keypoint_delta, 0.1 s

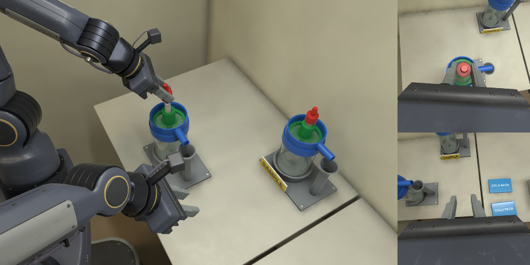R -16 582 293, 53 79 30, 49 0 -87, 30. L -74 593 604, 56 81 17, 28 0 -96, 29. Base. Camera 869, 1 78 63, 100 -1 0

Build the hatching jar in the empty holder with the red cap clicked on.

L500503500497501508502501491
